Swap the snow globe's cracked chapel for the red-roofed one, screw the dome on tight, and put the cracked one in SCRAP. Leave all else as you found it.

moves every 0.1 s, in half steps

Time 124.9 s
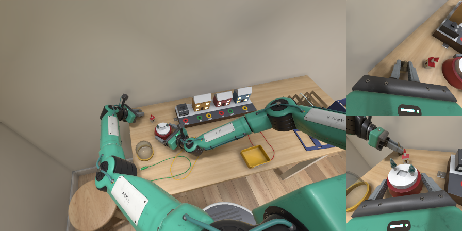C554 R482699372432538563568500574095e599628344 L454702401554566553570500429031e456633291

L503496498
hold
L502490496
L502466496
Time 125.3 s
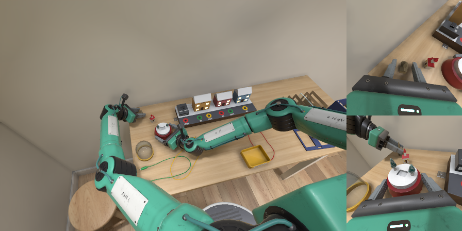C554 R482699372432538563568500574095e599628344 L454701401554566553570500429044e456633290

L501436494
L507414484
L514410465502502499500
L525448437502504499500
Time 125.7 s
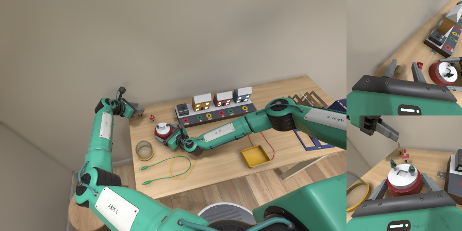C554 R482699372432538563568500574095e599628344 L455684397554565553570500428044e447630280

L531496417502506499500
L533522421502506499500
L525524437503504498500
L515514467
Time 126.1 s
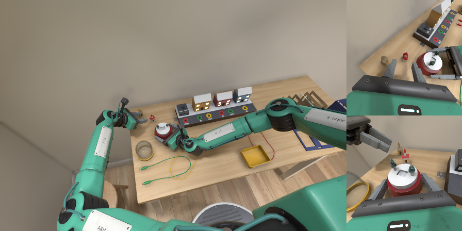C554 R482699372432538563568500574095e599628344 L461688382556564552567501426044e441631264

L506504487499502498500
L503498498
hold
hold
hold
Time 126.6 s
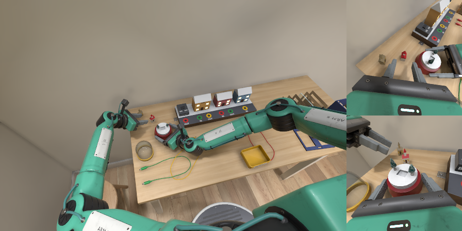C554 R482699372432538563568500574095e599628344 L461689381557564551567500426044e441632263

L517514513
L531532528500502500500
L545546538
L545548538
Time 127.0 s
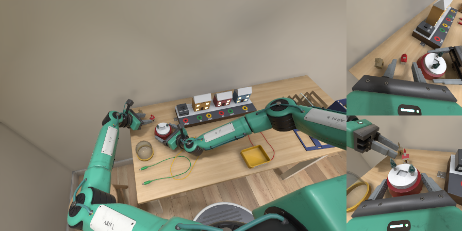C554 R482699372432538563568500574095e599628344 L466695386558564550566500425044e445635269

L541540531
L528526522
L516512511
hold
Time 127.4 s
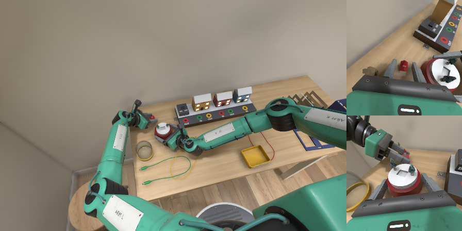C554 R482699372432537563568500574095e599628344 L472701392558564551566500425044e451638275

hold
hold
L502498499500500500467
hold
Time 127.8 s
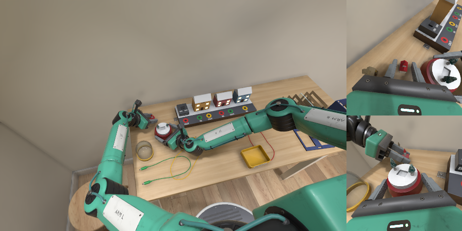C554 R482699372432537563568500574095e599628344 L472702392558564551566500425029e451638275

hold
hold
hold
hold
L502482496
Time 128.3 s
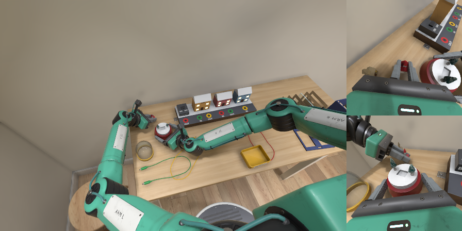C554 R482699372432537563568500574095e599628344 L472702392558564551566500425019e451638275

L506456494501502502500
L514430484501510502500
L526416470500520500500
L537416458500528500500
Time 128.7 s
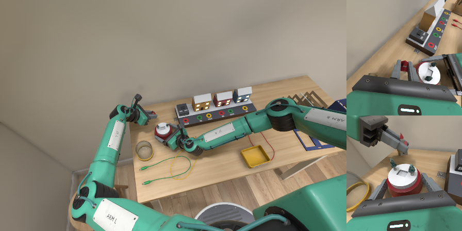C554 R482699372432537563568500574095e599628344 L475687387562564545559500419019e445634272

L544432449500532500500
L546446445500536500500
L548458444499538498500
L545480448497536499500
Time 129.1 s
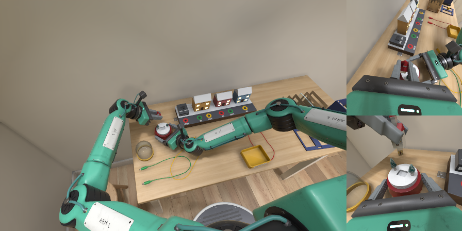C554 R482699372432537563568500574095e599628344 L485677376571564528537500407019e441629269

L540514451492532503500
L527542464486524504500
L513554483481512507500
L504542495485504507500
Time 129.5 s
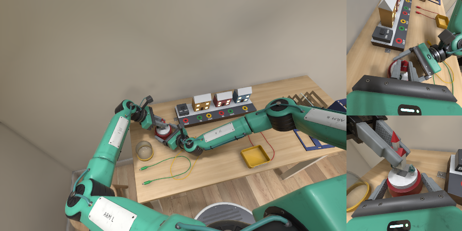C554 R482699372432537563568500574095e599628344 L489686371572569511524491403019e443630272

L503522498
L502504499498500501500
hold
L502496499
L502500499
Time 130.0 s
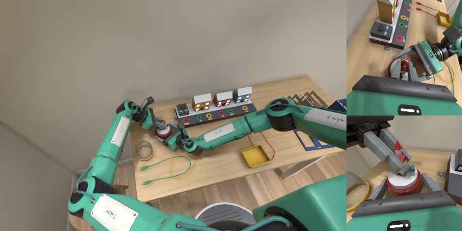C554 R482699372432537563568500574095e599628344 L489688371571569510523490403019e444631274

L501504497
L502506496
L502508496
L502508499
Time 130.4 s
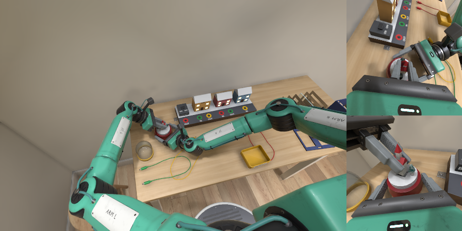C554 R482699372432537563568500574095e599628344 L489689370571569510523490403019e445631274

hold
L504500502
L507498503
L508500505
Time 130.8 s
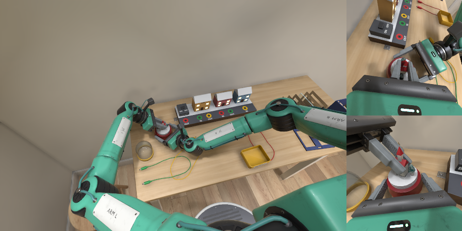C554 R482699372432537563568500574095e599628344 L489690371571569510523490403019e445632274

L505500504502500499500
L506500501506500499500
L504502500512498497500
L502504496516498495500
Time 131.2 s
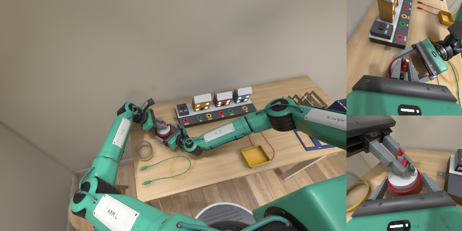C554 R482699372432537563568500573095e599628344 L489691371572568513524493403019e445633273

L500504496515500493500
L501504494511500495500
hold
L502498496502500499500
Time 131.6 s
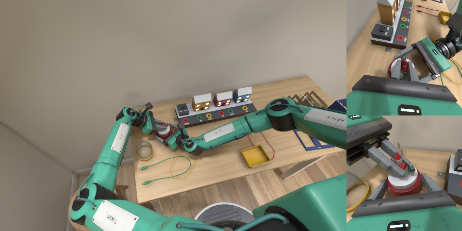C554 R482699372432537563568500573095e599628344 L489692371574565518524500403019e445634270

L501500497
hold
hold
L501498497501500502540
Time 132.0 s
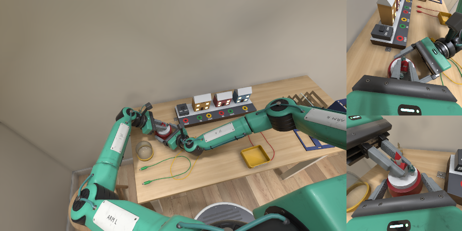C554 R482699372432537563568500573095e599628344 L489692371575564518524500403019e445635270

L501498497501500502540
L502498499500500500540
L503498498500500500540
L503496498500500500531
